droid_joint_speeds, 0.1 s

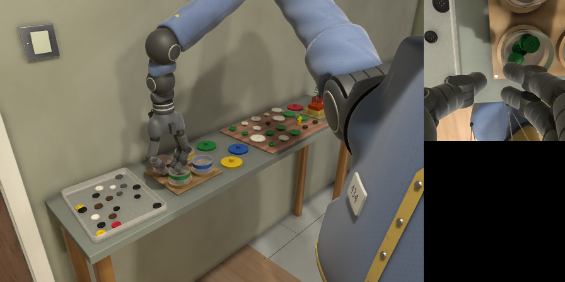R joints -12 121 0 131 -60 13 -75, 492 -524 95, 0 -1 -100, -84 -54 1, 16, tips 0 -20 177, 15 19 178, -15 19 178. Torso joints 553. Base. Camera 387 376 612, -2 -90 -44, -100 4 -3

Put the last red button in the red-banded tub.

[-0.55, 0.26, 0.50, -0.06, 0.20, 0.00, 0.18, 0.89, 0.000, 0.000, 0.000, 0.000, 0.000, 0.000, 0.000, 0.000, 0.000, -0.001, 0.000, 0.000, 0.00]
